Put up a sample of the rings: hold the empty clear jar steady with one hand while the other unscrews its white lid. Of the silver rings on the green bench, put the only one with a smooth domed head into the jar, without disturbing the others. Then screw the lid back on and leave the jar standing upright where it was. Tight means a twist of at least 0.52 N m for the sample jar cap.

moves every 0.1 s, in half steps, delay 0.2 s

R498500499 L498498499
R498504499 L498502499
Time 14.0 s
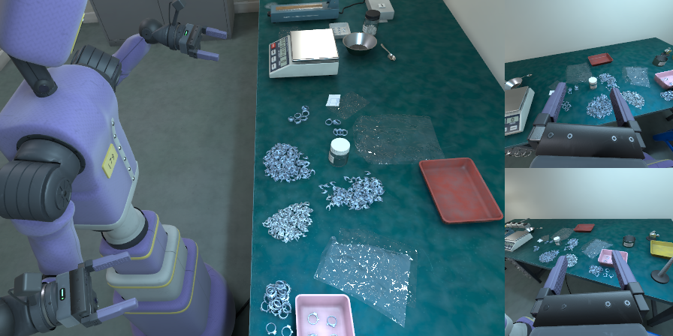C550 R444632307593509535535502407068e392671325 L471628459596519480476520405068e380650458

R496512499e489510500 L496512499e506520496
R496524499e482522497 L496524499e509536495
R499534497e484532498 L498534499e508544497
R499544497e487536506 L499542497e507550492
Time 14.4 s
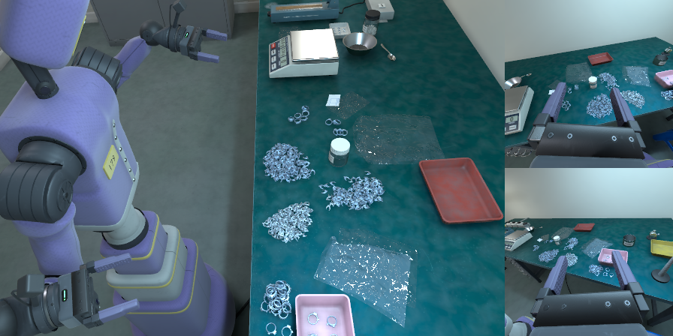C550 R444634307593509535535502406068e391672325 L470630459596519480476520405068e380652458

R498550499e489538511 L499550497e504552489
R498548499e490538509 L498548499e504548491
R498542499e493536502 L498540499e504544495
R498540499e494536500 L498538499e505542498
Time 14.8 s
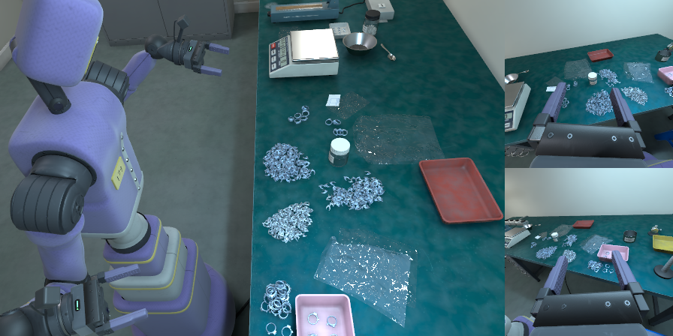C550 R444645307593509535535502406068e388680326 L471641459596519480476520405068e382663456

R498540499e494536500 L498538499e503542497
R496536499e494536498 L496536499e505542498
R496536499e494536498 L496536499e505542498
R498538499e494536500 L498538499e505542498
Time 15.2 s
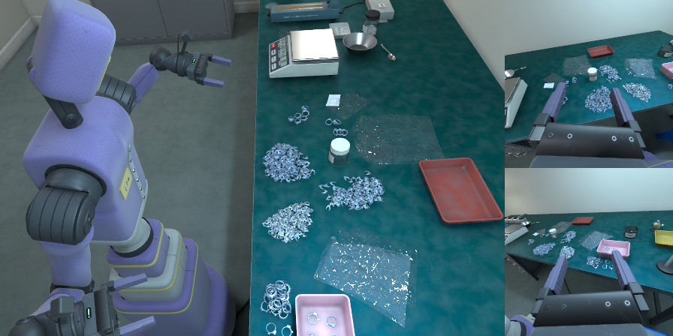C550 R445654307593509535535502406068e386688327 L471650459596519480476520405068e382673455

R498542499e495538502 L498540499e503542497
R498542499e495538502 L498542499e503542497
R498540499e496538500 L498540499e503542497
R498540499e496538500 L498538499e503542497
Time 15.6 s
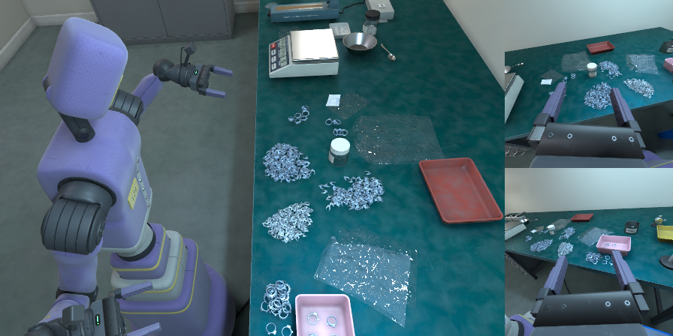C550 R444663307593509535535502406068e385697327 L471659459596519480476520405068e383683454

R498540499e494536500 L496538499e505542498
R496534499e493534495 L496532499e506540500
R496522499e493528491 L498522499e507532505
R498510499e494514493 Le505518504
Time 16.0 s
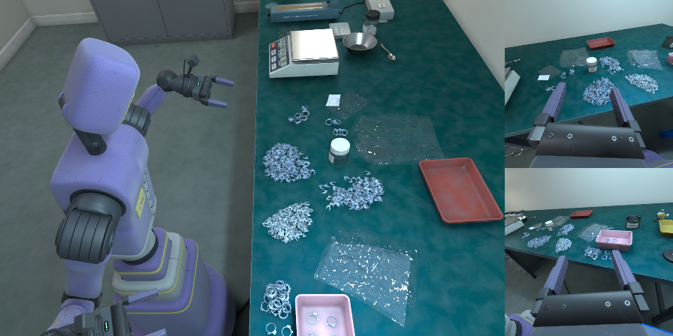C550 R444672307593509535535502406068e383705327 L471668459596519480476520405068e384692453

R498502499e496502499 L496500499
hold
hold
hold
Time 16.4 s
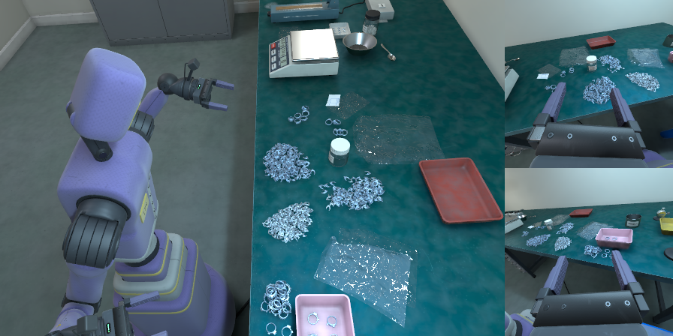C550 R444674307593509535535502406068e382709326 L470670459596519480476520405068e385697454

hold
R503502497503500499500
R513504494505500498500
R524508492507500494500e511504500
R538512491510500491500e512506503
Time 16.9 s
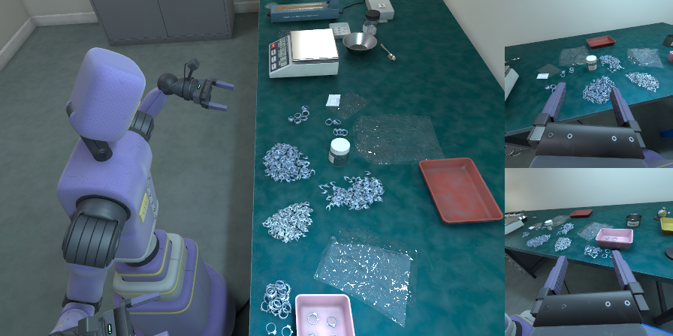C550 R445675307593508536535503407068e382709326 L470670459596519480476520405068e384697454

R552520493514500493500e520508504
R565528498516500493500e525510503
R577534507515500495500e528512505
R585542519512498496500e532512506
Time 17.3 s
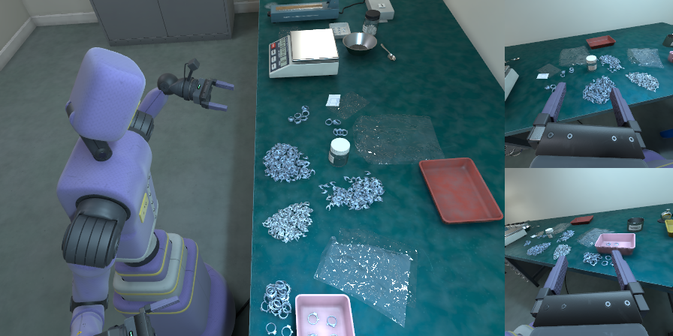C550 R456678306593500537537510407068e386710326 L470670459596519480476520405068e384697454

R591548536509498499500e531512508
R593550554506496502500e532510511
R589550574501494503500e532510511
R583550591497492503500e530508512
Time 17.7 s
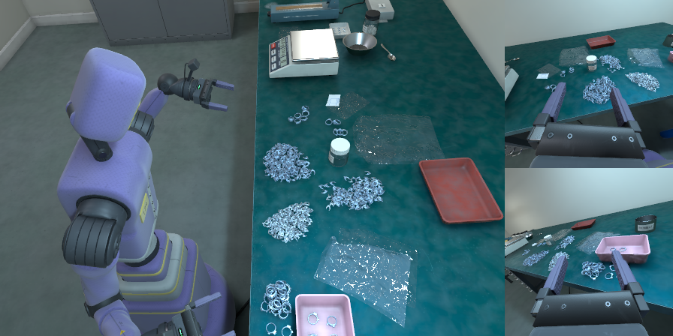C550 R476688313592494538539517409068e393713328 L470670459596519480476520405068e384697454

R572546601493490502500e531506510
R556538608489488500500e528504511
R542532607486486499500e524504510
R529526600484486498500e522502509
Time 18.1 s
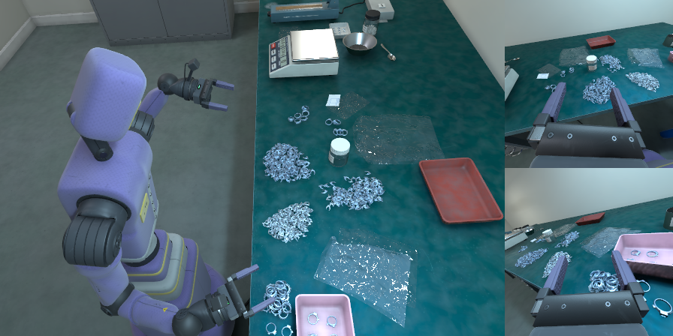C550 R494698334589496545545514412068e400715330 L470670459596519480476520405068e384697454

R517520588486488497500e517502507
R508514572489490496500e513502505
R504508549491494496500e509502504
R501504526494496498500 L499498497
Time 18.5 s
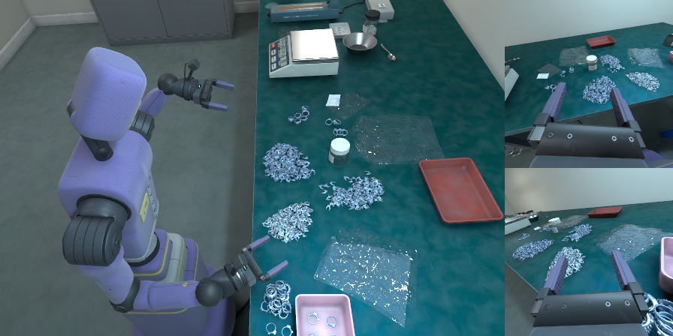C550 R500704355585499553553504416068e405716333 L470670459596519480476520405068e384697453

R496500509
hold
R498500499
hold
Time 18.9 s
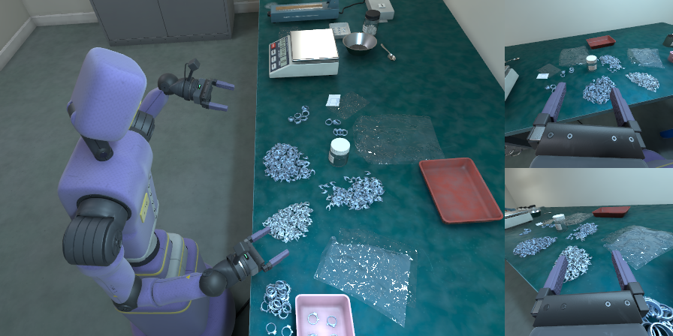C550 R501705361583500555555500417068e406716333 L471670459596519480476520405068e384697454

L501500498
L517508494499500502500
L539516488500498506500
L563526482497498512500
L582536478496498516500
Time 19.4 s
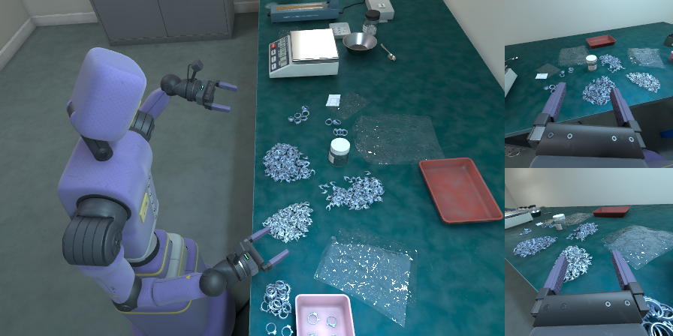C550 R501705361583500556556500417068e406716333 L474672458596520480476520405068e385697454

L591540478496498516500
L591540476496496516500e589496524
L589538477496496516500e602518497
L589538477496496516500e608526478
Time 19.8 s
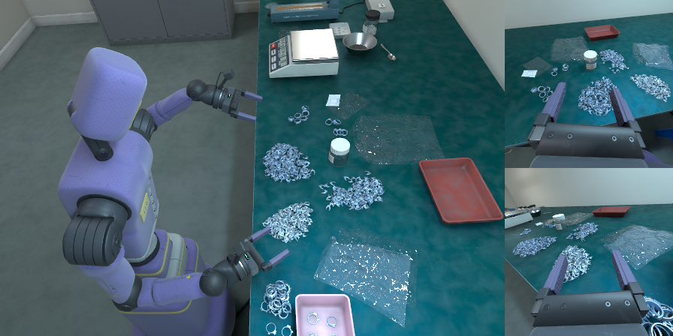C550 R501705361583500555555500417068e406716333 L493680454593530480475514404068e397693464

L589538475496496516500e606524466
L589538475498496516500e607520452
L589538475498496516500e606516434
L589538475496494516500e604508423
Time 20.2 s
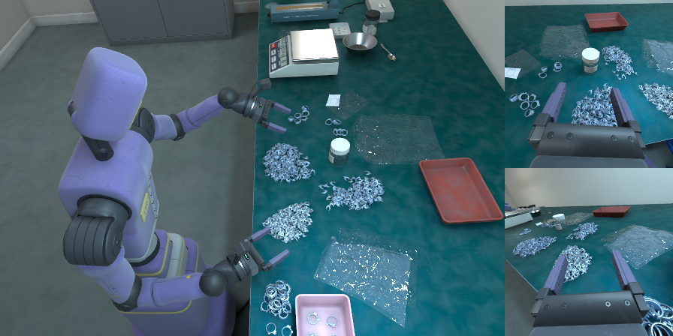C550 R501705361583500555555500417068e406716333 L514689449589541482477508403068e420697460

L589536475497494514500e599494419
L588536474499496514500e592476425
L570530476497496512500e571466446
L546520482499498508500
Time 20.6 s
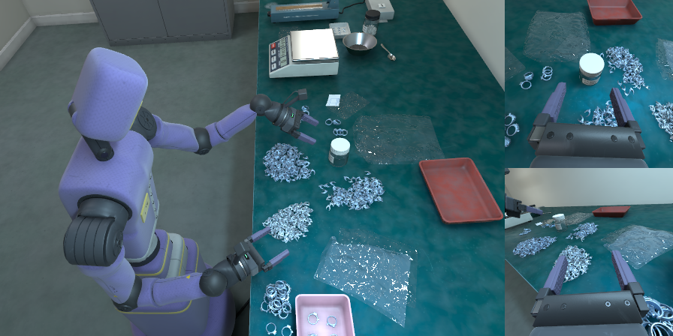C550 R501705361583500555555500417068e406716333 L535698445584551484479502402068e442699445

L521508489500498504500
hold
hold
hold
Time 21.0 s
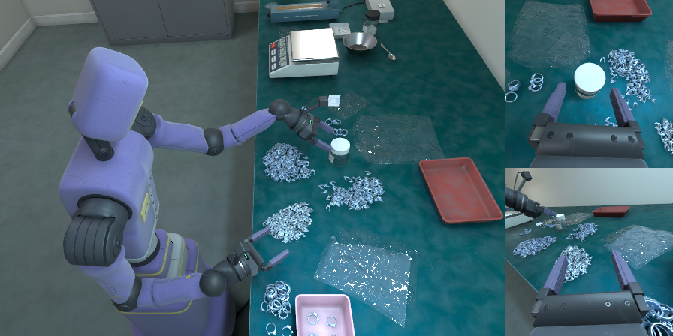C550 R501705361583500555555500417068e406716333 L544703442581556484481500402068e453693438

L498498499
hold
L499498497
L506504496
L515512495
L523518492
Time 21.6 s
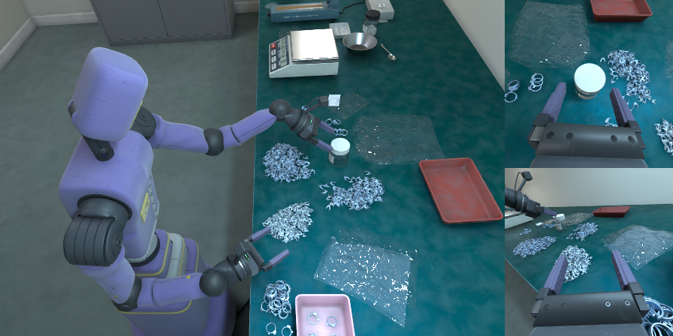C550 R501705361583500556556500417068e406716333 L545703442581556484481500402068e453693437

L530522490
L532520491
L527518491
L520514493
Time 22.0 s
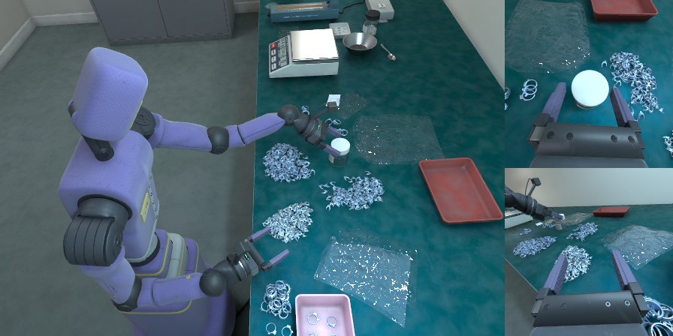C550 R501705361583500555555500417068e406716333 L551708441581556484481500402068e457689435

L510508495
L501502496
hold
hold
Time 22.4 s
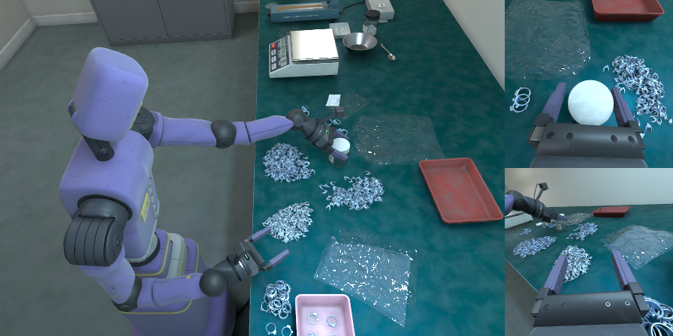C550 R501705361583500555555500417068e406716333 L556711440581556484481500402068e463681433

L494496498500500500460
L494496498500500500460
L493496497500500500460
L493496497500500500460
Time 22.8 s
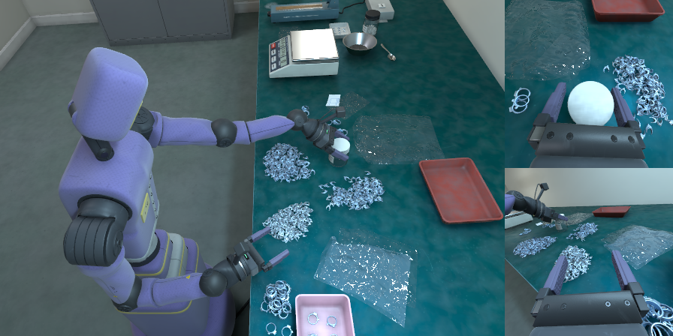C550 R501705361583500556556500417068e406716333 L557711440581556484481500402068e463680433

L492496499500500500490
L492496499500500500490
L493496497500500500490
hold
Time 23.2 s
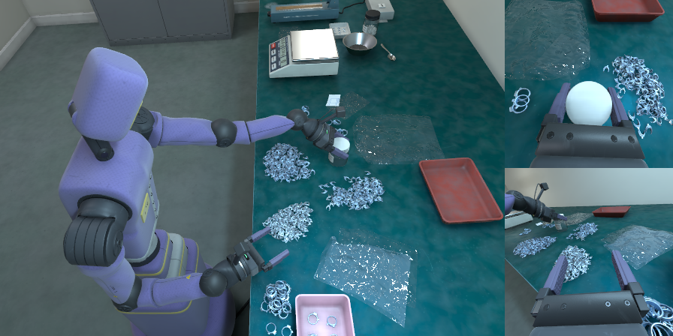C550 R501705361583500556556500417068e406716333 L557711440581556484481500402055e463680433

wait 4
L490478492501502498500
L486458482501506498500
L475446460500514500500
L466440439500524500500
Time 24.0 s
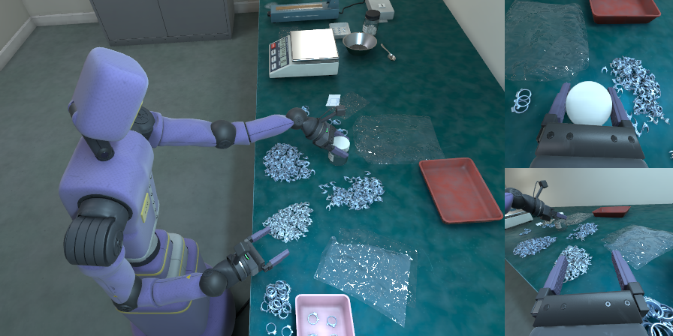C550 R501705361583500556556500417068e406716333 L556708439581556483480500402055e462681433

L459454424498528499500
L453474413498528499500
L451488406499528502500
L452496404499528502500e488524482
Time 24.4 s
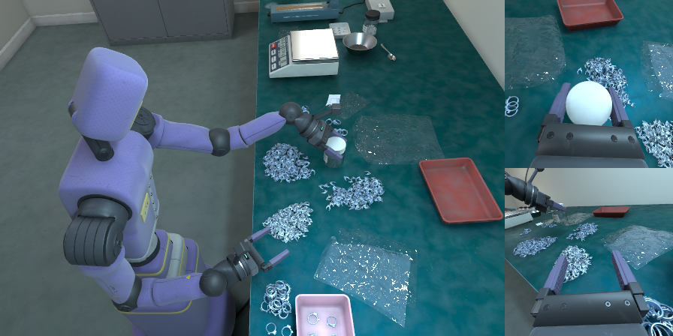C550 R501705361583500556556500417068e406716333 L549698425578556470464501407055e459688432

L451498406500528500500
L449498407500530500500
L448498404497530501500
R498498499 L449498405497528501500
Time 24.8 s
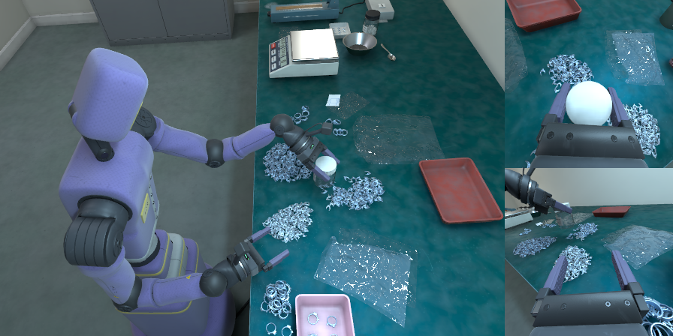C550 R501705361583500556556500417068e406716333 L539697404570556455446501416055e455695428

R500498500 L449498407500528500500
R505498504 L449498407500528500500
R518500514 L451498407500528500500
R534500524 L451498412500528500500
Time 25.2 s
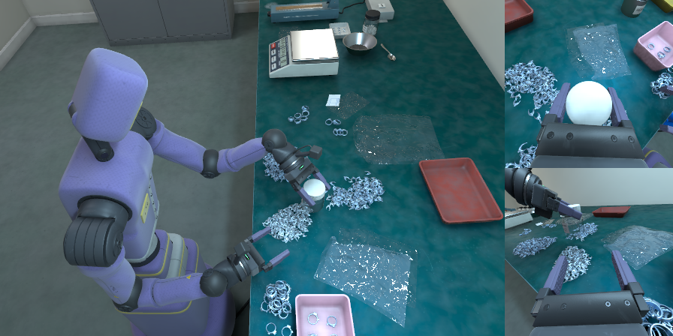C550 R501705361583500556556500417068e406716333 L528697384559556442429501429055e453698421

R544500530 L461498431498522499500
R549498534 L473498455497516501500
R547498534 L485498479
R540498529 L494498493500502500500
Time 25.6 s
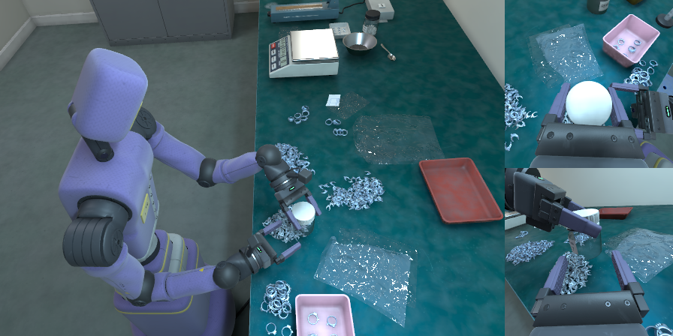C550 R510705366583500556556500417068e413716337 L519697367548556432418501442055e451700414

R527498519
R515498512
hold
hold
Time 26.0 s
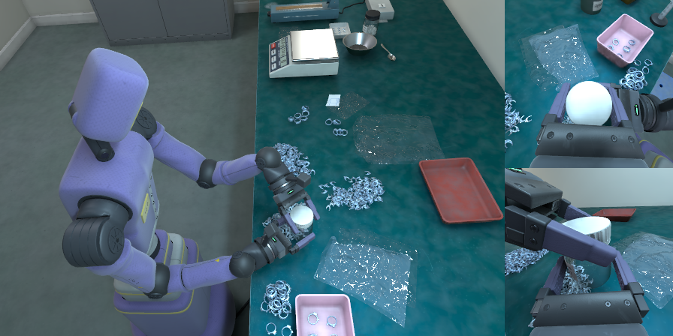C550 R518705372583500556556500417068e422714340 L518697365546556431417500444055e451700413

hold
R498500499500500500460
R497498501500500500460
R497498501500500500460
R497498501500500500490
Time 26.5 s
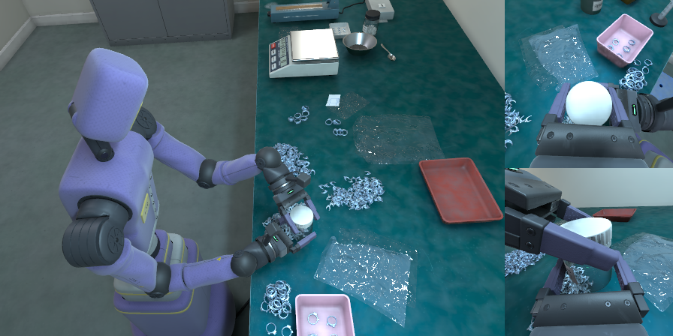C550 R518705372583500556556500417065e423714341 L518697365546556431417500444055e451700413

R497498501500500500490
R497498501500500500490
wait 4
L498500499500500500513
hold
hold
hold
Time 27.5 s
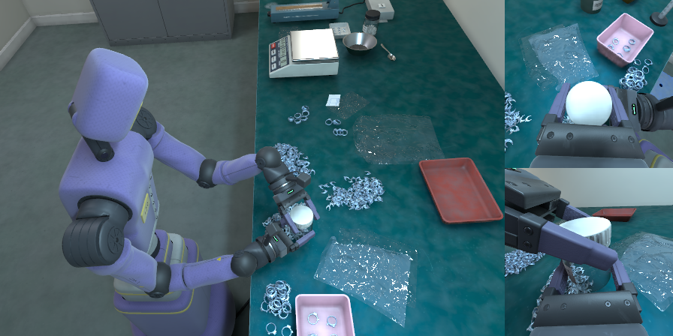C550 R518705372583500555555500417058e423714341 L518697365546556431417500444055e451700413

hold
hold
R499496497495500496500 L497496503502500501500
R502494494488500491500 L494494504507500503500
R504494491481500488500 L493492506510500506500
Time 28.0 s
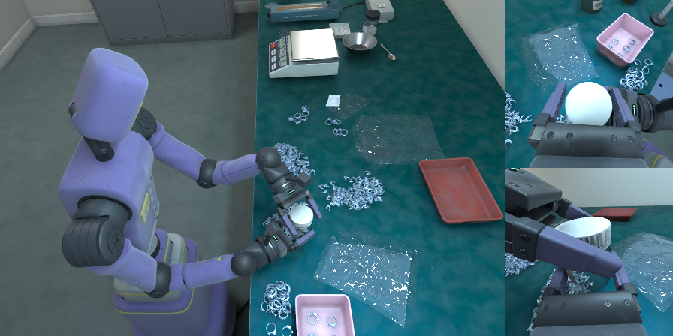C550 R518705372583500556556500417058e423714341 L519697365546556431417500444068e451700413

R504494489474500483500 L493492508513500510500
R506492490471500480500 L492492510517500511500e524474505
R507492488469500479500 L492490510517500511500e524472505
R505490487469500479500 L493490508515500510500
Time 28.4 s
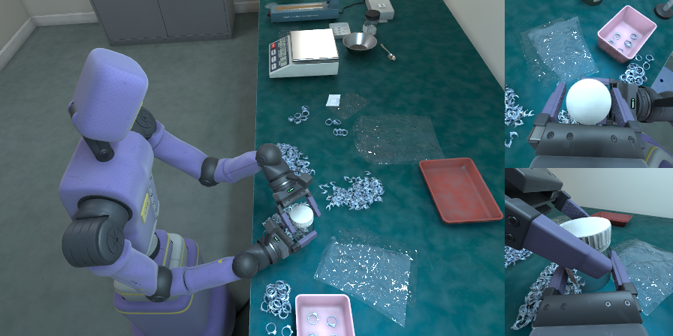C550 R520704370583500555555483418058e425714337 L518696366543563436417500444068e453697413

R505490487471500480500 L493492506512500507500
R505492487471500482500 L494494504507500505500
R505492487469500481500
R504492489472500483500
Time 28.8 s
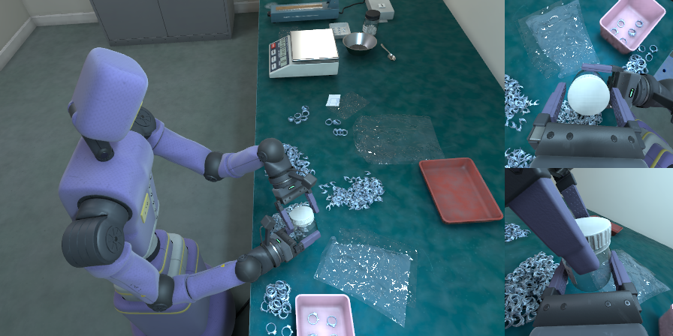C550 R522703368583500555550457425058e427713332 L517694368538573444417500444068e457693414

R504494491478500485500
R502494494485500490500e511496494 L497498501506510491500
L497498501513526479500
L497498501522546466500
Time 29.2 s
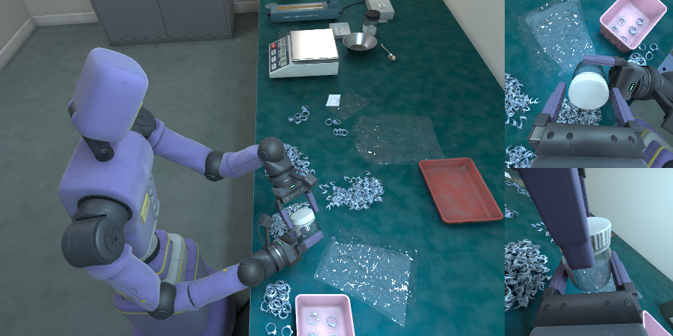C550 R523702365583500555542436436058e429711326 L516694368537574444417500444068e458692414

L497498501532564452500
L497498501536574446500
L497498501537576444500
L497498503538578442500
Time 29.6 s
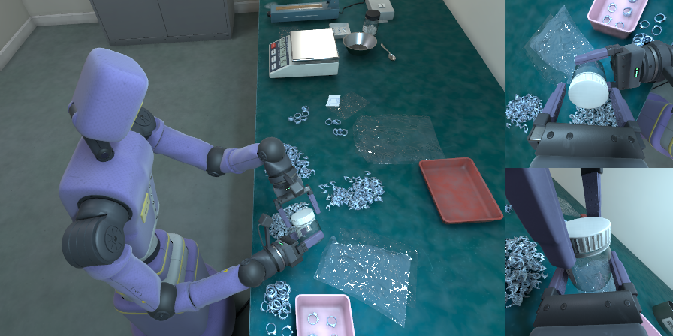C550 R523702365583500555541433438058e429711327 L516694368537574445407530477068e459691418

L497498501538578442500
L497498501538578442500
L497498501538578442500
L497498501538578442500
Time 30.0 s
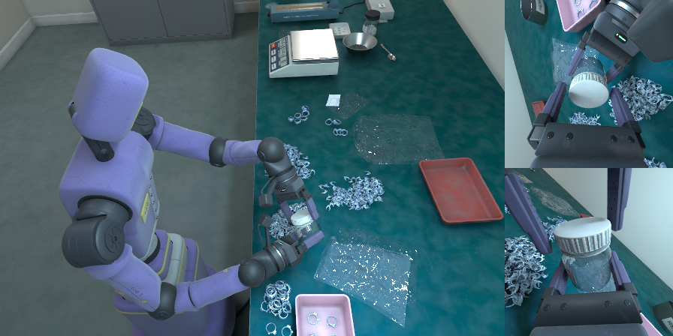C550 R523702365583500555541433438058e429711327 L516694368537575445435563542068e461688424

L497498501537578444500
L497500501537576444500
L497498501538576442500
L496498500538578442500
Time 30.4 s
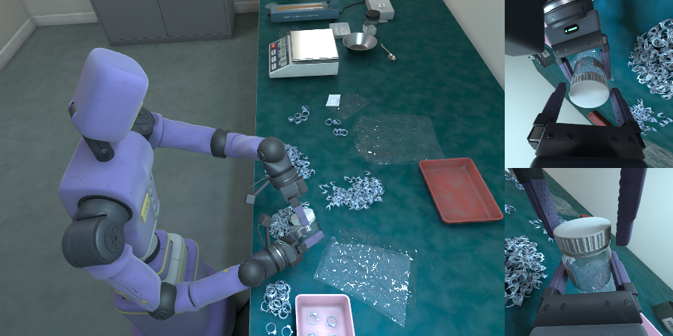C550 R523702365583500555541433438058e429711327 L516694368537575445503558581068e462684428

L497498501538578442500
L497498501538578442500
L497498501538578442500
L498498499538578442500
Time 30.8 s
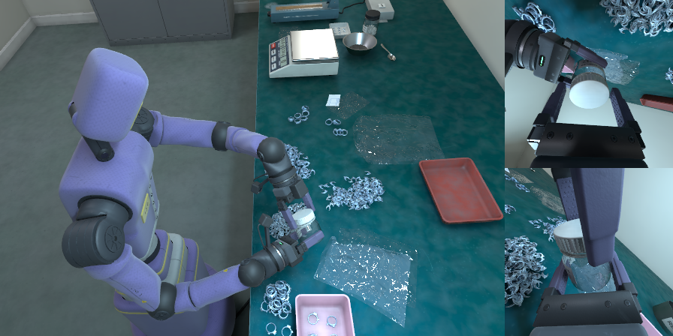C550 R523702365583500555541433438058e429711327 L516694368537574445569517570068e463681432

L497498501538576442500
L496498500538576442500
L496498500538576442500
L497498501538578442500
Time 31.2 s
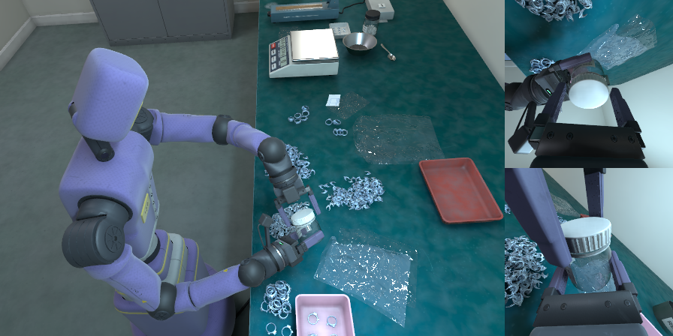C550 R523702365583500555541433438058e429711327 L516694368537574444592465515068e464677435

L497498501538578442500
L498498499538576442500
L498498499538578442500
L497498501533570449500
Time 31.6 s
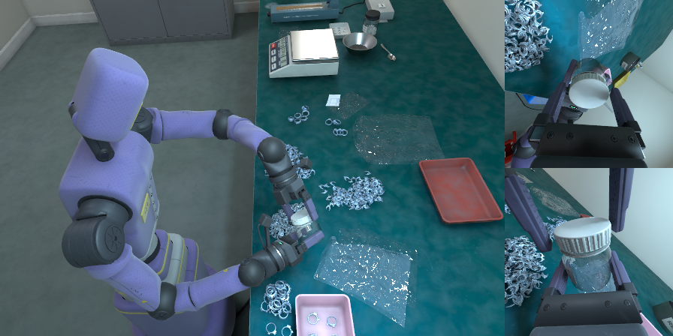C550 R523702365583500555541433438058e429711327 L516694368537574444558435452068e464674437

L496498500524552460500
L496498500517534474500
L497498501509514488500
hold
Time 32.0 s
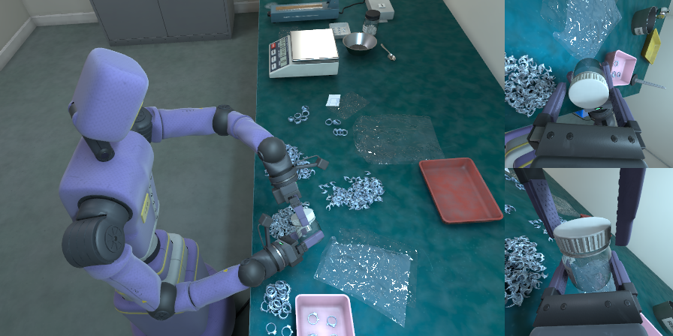C550 R523702365583500555541433438058e429711327 L516694368537574444499440420068e465671438

hold
L496500499498500499460
L496500500498500499460
L497498501500500500460
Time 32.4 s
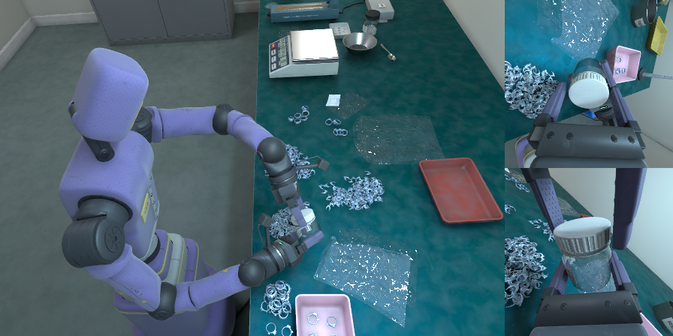C550 R523702365583500555541433438058e429711327 L516694368537575445491444418068e465671438

L498498499500500500460
L498498499500500500490
L497498501500500500490
L497498501500500500490
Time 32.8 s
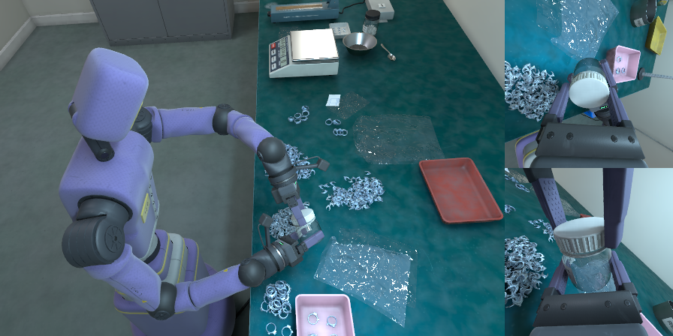C550 R524702365583500555542433438058e429711327 L516694368537574444491443418055e465671438

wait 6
R494496500 L496496500
R494494500
hold
L497498501
hold
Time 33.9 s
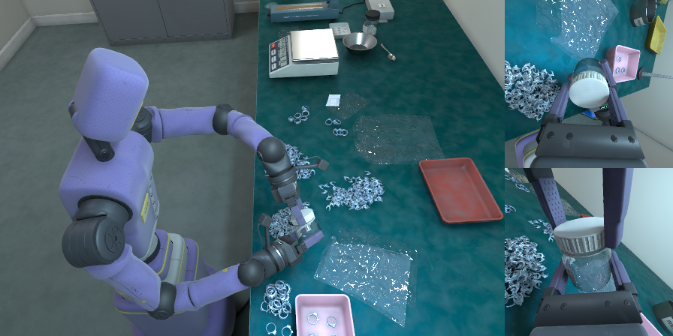C550 R523701365583501555542433438058e429711327 L516694368537574444490443418055e465671438

R496498500 L497500501499498502500
L497498501495490507500
L497498501490480515500e503496497
R496496499501502496500 L497496501483462528500
L497496501474446539500
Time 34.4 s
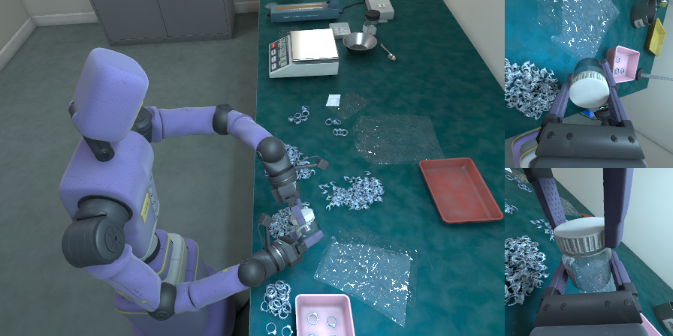C550 R523702365582502557543433439058e429711327 L516694368537574444495442419055e465671438

L498496499468432550500
R496496499 L499496502463424556500
L499496502460422557500
L499496502463422556500
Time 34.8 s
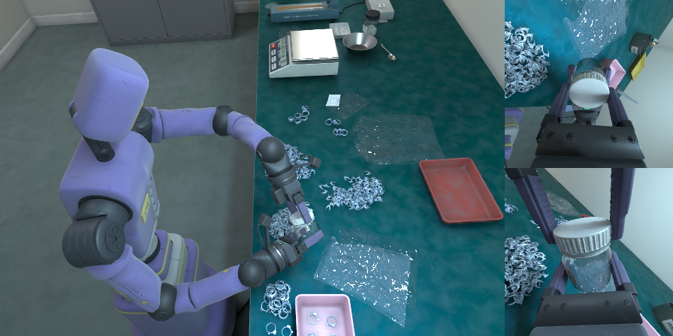C550 R523701365583501556542433439057e429711326 L516694368537575445545434441055e465672438

L500498500464422554500
L500498500462422554500
L500498500462422554500
L502496501462422552500
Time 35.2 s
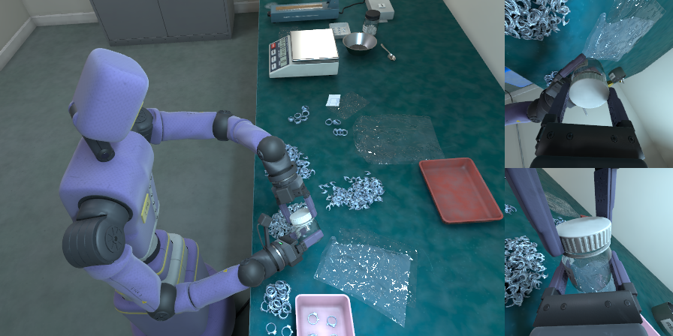C550 R523701365583500556541432439057e429711326 L516693368536575445590457499055e464675436

L502498501462422552500
L502498501462420552500
L501498503464420553500
L501500503464420553500
